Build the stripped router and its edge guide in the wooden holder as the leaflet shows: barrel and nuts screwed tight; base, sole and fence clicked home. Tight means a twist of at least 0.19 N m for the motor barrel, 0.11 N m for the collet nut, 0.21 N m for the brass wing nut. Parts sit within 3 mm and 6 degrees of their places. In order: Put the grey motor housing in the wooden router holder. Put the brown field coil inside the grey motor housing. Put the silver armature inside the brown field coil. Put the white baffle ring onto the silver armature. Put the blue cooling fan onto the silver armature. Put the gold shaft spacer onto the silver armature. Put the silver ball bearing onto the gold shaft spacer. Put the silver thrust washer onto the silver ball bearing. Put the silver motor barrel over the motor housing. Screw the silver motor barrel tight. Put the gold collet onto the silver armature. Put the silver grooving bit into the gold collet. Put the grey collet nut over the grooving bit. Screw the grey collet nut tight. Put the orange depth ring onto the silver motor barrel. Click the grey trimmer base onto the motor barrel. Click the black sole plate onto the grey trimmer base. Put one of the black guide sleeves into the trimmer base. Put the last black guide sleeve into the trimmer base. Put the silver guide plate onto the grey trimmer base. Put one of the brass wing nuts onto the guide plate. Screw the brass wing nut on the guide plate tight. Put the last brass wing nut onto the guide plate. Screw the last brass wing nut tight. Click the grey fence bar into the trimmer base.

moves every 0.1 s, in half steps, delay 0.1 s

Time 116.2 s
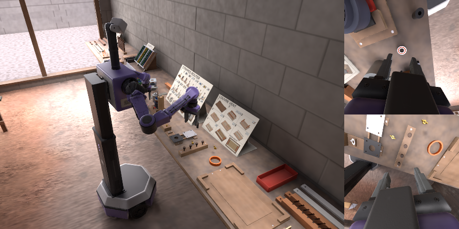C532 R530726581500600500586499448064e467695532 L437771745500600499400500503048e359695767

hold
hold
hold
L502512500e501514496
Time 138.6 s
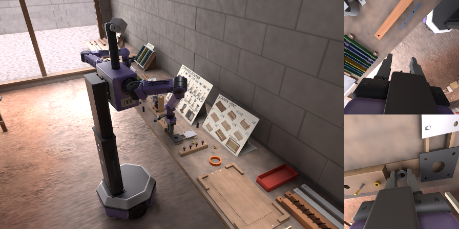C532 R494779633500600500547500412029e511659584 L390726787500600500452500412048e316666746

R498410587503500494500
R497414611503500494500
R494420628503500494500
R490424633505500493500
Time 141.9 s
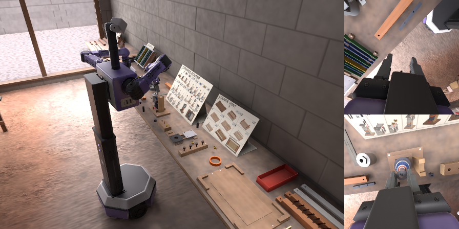C532 R465737723520597511548500412029e484646648 L390726787500600500452500412048e316666746

R504502501493500511500
R504502501487500522500
R502504500482500533500
R500504500481500535500
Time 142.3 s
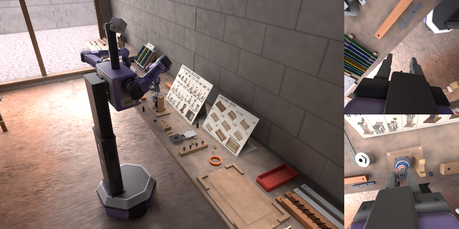C532 R465738724516598509548500412029e485648648 L389726787500600500452500412048e316666746

R500506498486500528500
R500506498
hold
hold
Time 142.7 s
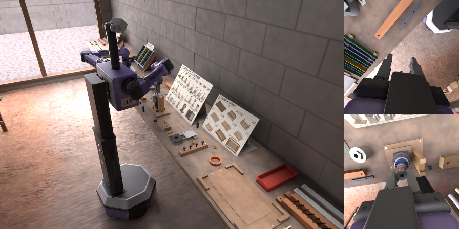C532 R465739724500600500548500412029e488653648 L390726787500600500452500412048e316666746

hold
hold
R500512500
R498524500
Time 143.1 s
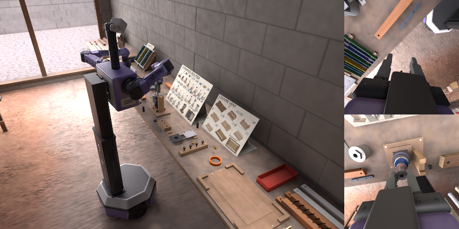C532 R465739723499600500548500412029e488654648 L390726787500600500452500412048e316666746

R498538498
R500544498
R500540498
R502528500
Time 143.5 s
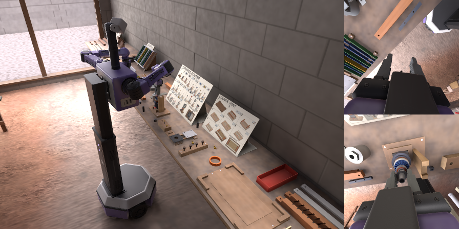C532 R465744723499600500548500412029e488657649 L390726787500600500452500412048e316666746

R500516500
hold
hold
hold
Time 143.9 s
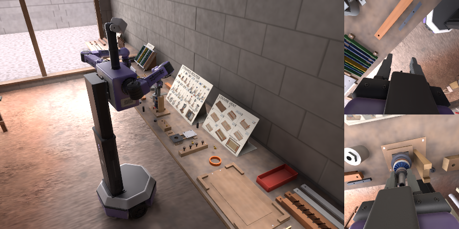C532 R465747723499600500548500412029e488659650 L390726787500600500452500412048e316666746

R500502500500500500512
hold
hold
hold
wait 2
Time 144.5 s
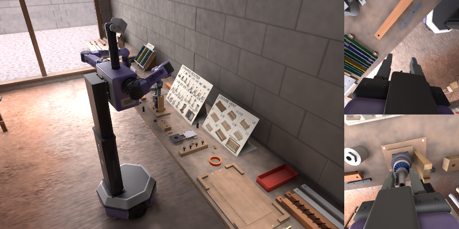C532 R465748723499600500548500412041e488659650 L390726787500600500452500412048e316666746

R500478498 L500500500500500500505
R502452498
R507418491500502500500
R515398480500506500500e507434467
R538404454500516500500
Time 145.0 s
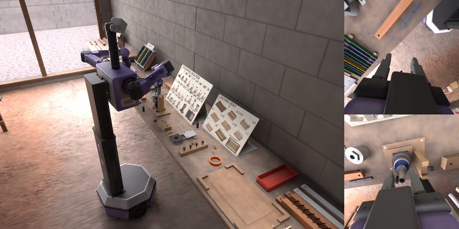C532 R465743723499600500548500412041e489656648 L390727788500600500452500412053e317666746

R560424427500526500500
R577456404498534500500
R588478391498538500500 L502498498
R589492383498540500500
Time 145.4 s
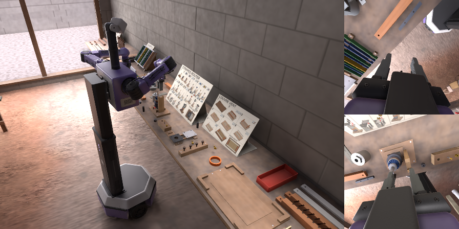C532 R473729714500600501537501407041e494645637 L389727788500600500452500412053e317666746

R588496379498540500500
R583498375498540500500
R581498373498540500500
R579500372498542500500e521486374
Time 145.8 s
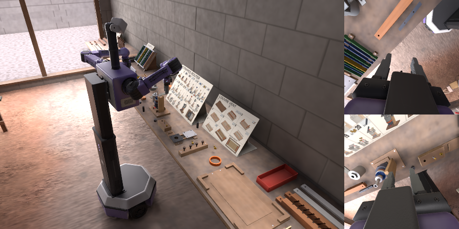C532 R487727696500600500517500401041e502642619 L390726787500600500452500412053e316666746

R577500370498542500500 L504500499
R573500371498542500500 L520508499500494500500
R568500369498540500500 L544518498500490500500
R566500366498540500500 L576532495500482500500
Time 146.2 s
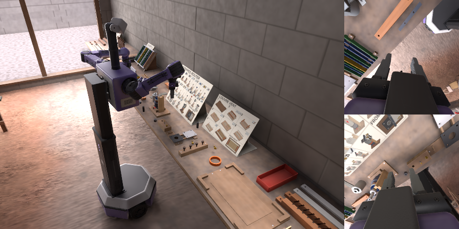C532 R499727676500600501494501400041e505640598 L390727787500600500453500412053e317667746

R566500364498540500500 L602544494500476500500
R561500362498542500500 L622552489500470500500
R557500363498542500500 L631556486502468500500
R553500361498542500500 L634556477502468500500
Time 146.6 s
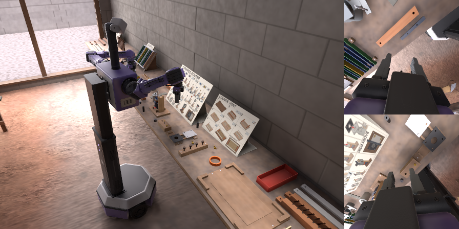C532 R510726655500600501473501404041e503643576 L404733787500600500463500407053e326670755

R551500360498542500500 L633556471502468500500
R547500358498542500500e443594369 L632556463502468500500
R543502359496542501500e440650373 L631556455502468498500
R539502359496542501500 L630554447502468498500
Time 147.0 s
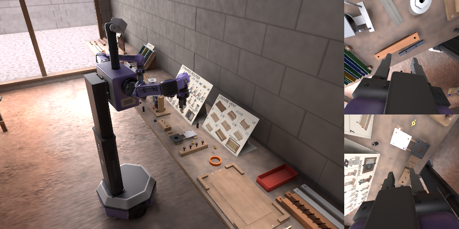C532 R517726636500600501454501411041e495652554 L422741783499600500478500402053e343678766

R535504360498542500500e422704420 L627554442502470498500
R531504358498544500500e413672444 L621552441502470498500
R528504353496546501500 L611550442500472498500e608544505
R527502349496548501500 L585550456500478498500
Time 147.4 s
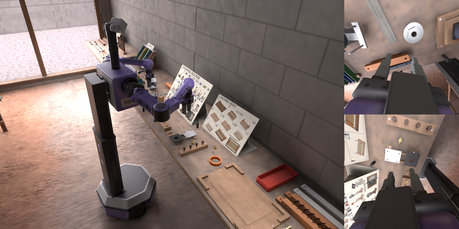C532 R524725615501600502436502423041e483683539 L442749775500600500495500400053e361684770

R526502353496546501500 L556546470
R522502372496540503500 L528534484
R518500397496532503500
R511500432496522501500
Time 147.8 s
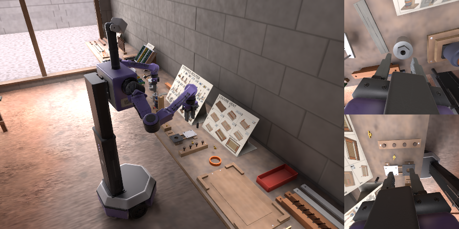C532 R529726590501600502418502443041e470695533 L456757768500600500507500400053e373690770

R505500463496512501500
hold
L500500500
hold
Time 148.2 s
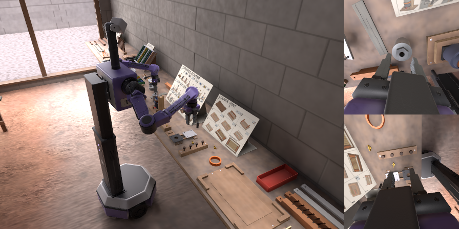C532 R530726582500600501413501451041e466695532 L456758768500600500507500400053e373690770

hold
L502520498
L502538498
L502554498
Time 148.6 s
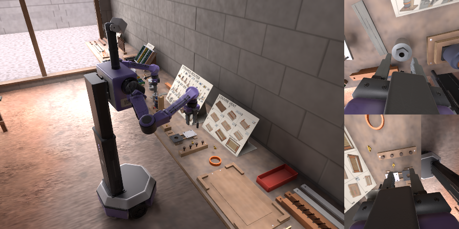C532 R530726581500600500413500451041e466695532 L456760768500600500507500400053e373690770

L502554500
L502540500
hold
hold
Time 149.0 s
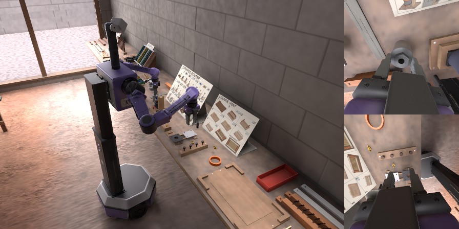C532 R530726581500600500413500451041e466695532 L457767768500600500507500400053e375692769

hold
hold
L500500500500500500460
L500500500500500500460
L500500500500500500460
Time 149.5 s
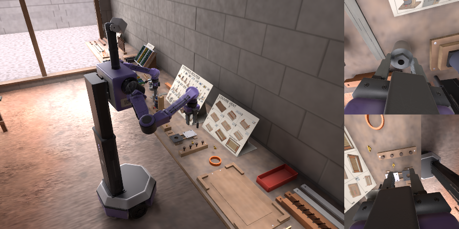C532 R530726581500600500413500451041e466695532 L457768768500600500507500400053e375693769

L500500500500500500490
L500500500500500500490
L500500500500500500490
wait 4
L500478500e496500501
L500454498
L501424494500496500500
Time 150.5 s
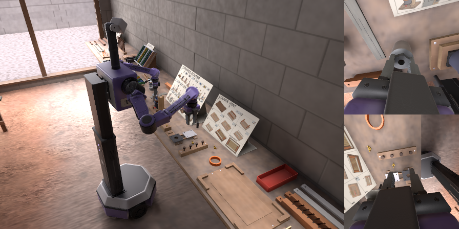C532 R530726581500600500413500451041e466695532 L457767768500600500507500400036e375693769

L504404487500492500500
L508392473500486500500e501464508
L514386456500480500500e511464507
L519386437500470500500e523464505
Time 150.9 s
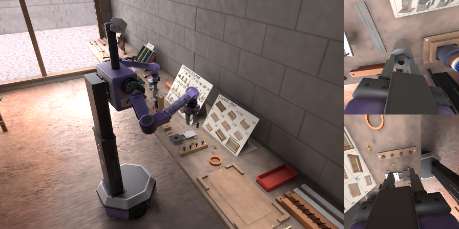C532 R530726581500600500413500451041e466695532 L457752765501600500511500401036e374688770

L523386420500462500500
L526388410500456502500
L525388406498454500500
L523386406498454500500e550440499
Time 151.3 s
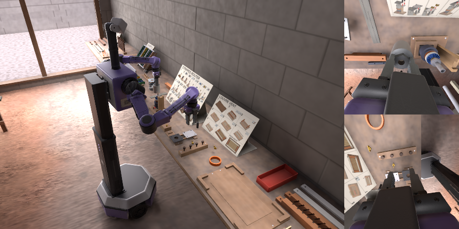C532 R530726581500600500413500451041e466695532 L460737755501600501528500404036e378682771

Re500500500 L519384406500454500500e551436493
L515382407500454500500e549432491
L511382408500454500500e550422485
L511388404498454500500e548418481
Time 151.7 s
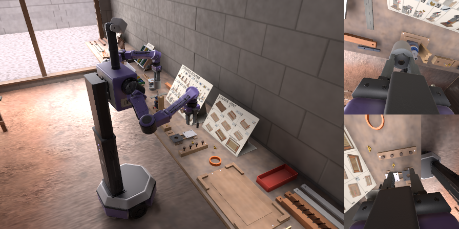C532 R530726581500600500413500451041e466695532 L464716739501600501554500416036e385672770

L509406406498454500500e545422477
L508470424500464500500e540460482
L505542449500476500500e527504492
L503596475e514544502
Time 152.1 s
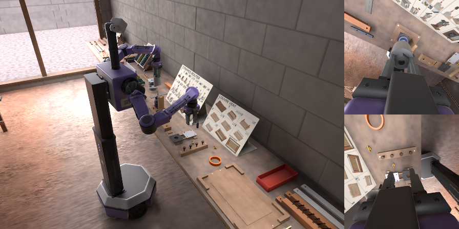C532 R530726581500600500413500451041e466695532 L465705725500600501571500430036e393661767

L501616490498494500500e503562508
L498614498e501564506
L498606500e501562504
L498590498
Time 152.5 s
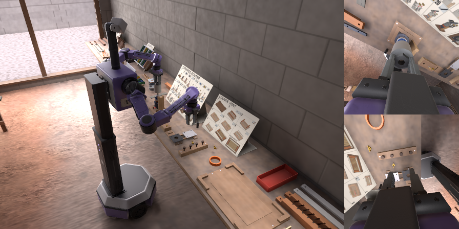C532 R530726581500600500413500451041e466695532 L466722723500600500574500433036e394668767

L500574498
L500548500
hold
hold
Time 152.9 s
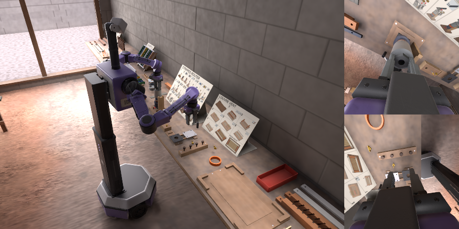C532 R530726581500600500413500451041e466695532 L466733723500600500574500433036e394675768

L498502500
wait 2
L500500500
L500504500
L500508500
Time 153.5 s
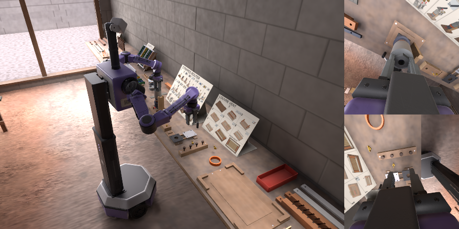C532 R530726581500600500413500451041e466695532 L465734723500600500574500433036e394676768

L500510500
L500510500
L500510500
L498510500
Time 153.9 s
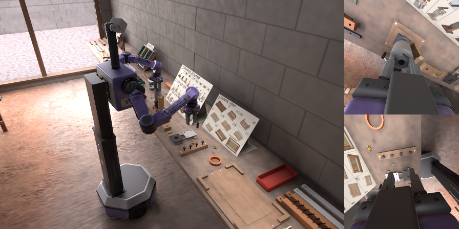C532 R530726581500600500413500451041e466695532 L465735723500600500574500433036e394676768

L498510500
L498512500
L500514500
L500514500
